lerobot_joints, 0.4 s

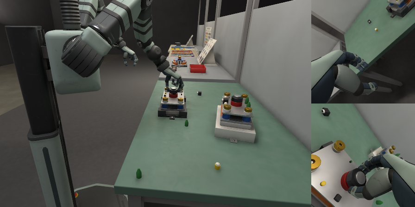R joints 136 -12 45 108 55 -4 46, 480 -33 956, 0 0 -100, 90 -44 0, 37, tips 13 14 105, 20 64 105, 6 63 105, -9 36 47. L joints 163 16 -54 127 -43 -14 -58, 373 390 1015, 0 -1 -100, -94 34 -1, 37, tips 12 -15 105, 20 -64 105, 5 -64 105, -8 -34 55. Torso joints 723. Base. Camera 53 -863 1248, 34 86 -37, 93 -37 1
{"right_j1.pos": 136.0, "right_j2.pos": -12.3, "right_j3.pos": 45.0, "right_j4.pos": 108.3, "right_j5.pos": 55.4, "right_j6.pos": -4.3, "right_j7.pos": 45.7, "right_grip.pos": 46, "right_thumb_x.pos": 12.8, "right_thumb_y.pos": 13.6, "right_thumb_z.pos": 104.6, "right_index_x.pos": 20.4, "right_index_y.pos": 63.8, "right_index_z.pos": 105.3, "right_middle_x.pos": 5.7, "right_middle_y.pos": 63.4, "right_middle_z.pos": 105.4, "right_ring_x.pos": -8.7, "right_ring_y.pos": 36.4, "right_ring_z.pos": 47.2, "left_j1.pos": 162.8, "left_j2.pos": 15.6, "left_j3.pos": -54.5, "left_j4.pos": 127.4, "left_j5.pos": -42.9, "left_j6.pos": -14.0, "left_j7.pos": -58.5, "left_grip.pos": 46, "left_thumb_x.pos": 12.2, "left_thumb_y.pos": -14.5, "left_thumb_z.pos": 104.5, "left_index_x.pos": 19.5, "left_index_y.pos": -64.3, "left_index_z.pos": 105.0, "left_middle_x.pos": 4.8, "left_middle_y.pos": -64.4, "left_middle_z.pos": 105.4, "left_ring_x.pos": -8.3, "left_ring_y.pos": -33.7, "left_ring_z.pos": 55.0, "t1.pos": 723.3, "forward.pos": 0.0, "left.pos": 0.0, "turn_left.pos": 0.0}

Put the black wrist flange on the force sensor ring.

{"right_j1.pos": 128.8, "right_j2.pos": -17.4, "right_j3.pos": 48.9, "right_j4.pos": 94.0, "right_j5.pos": 71.9, "right_j6.pos": -18.2, "right_j7.pos": 58.4, "right_grip.pos": 49, "right_thumb_x.pos": 12.6, "right_thumb_y.pos": 12.6, "right_thumb_z.pos": 104.6, "right_index_x.pos": 20.4, "right_index_y.pos": 64.9, "right_index_z.pos": 105.3, "right_middle_x.pos": 5.7, "right_middle_y.pos": 64.4, "right_middle_z.pos": 105.4, "right_ring_x.pos": -8.7, "right_ring_y.pos": 36.4, "right_ring_z.pos": 47.2, "left_j1.pos": 163.0, "left_j2.pos": 15.4, "left_j3.pos": -54.6, "left_j4.pos": 127.6, "left_j5.pos": -42.9, "left_j6.pos": -14.1, "left_j7.pos": -58.5, "left_grip.pos": 46, "left_thumb_x.pos": 12.3, "left_thumb_y.pos": -14.2, "left_thumb_z.pos": 104.6, "left_index_x.pos": 19.5, "left_index_y.pos": -64.4, "left_index_z.pos": 105.0, "left_middle_x.pos": 4.8, "left_middle_y.pos": -64.4, "left_middle_z.pos": 105.4, "left_ring_x.pos": -8.3, "left_ring_y.pos": -33.7, "left_ring_z.pos": 54.4, "t1.pos": 722.8, "forward.pos": -0.1, "left.pos": -0.1, "turn_left.pos": 0.0}
